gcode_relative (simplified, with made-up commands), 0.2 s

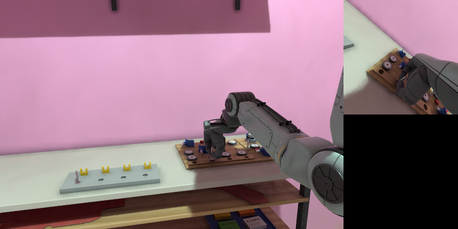R 171 -511 32, 1 -11 -99, 15 -98 11, 0, tips 23 44 128, 25 65 131, 8 53 84, -13 49 74. Base. Camera 385 254 378, -9 -97 -23, -99 10 -4

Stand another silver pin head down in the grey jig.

G91 G1 X19.2 Y4.1 Z13.4 A-0.1 B0.0 C1.0 S0.5
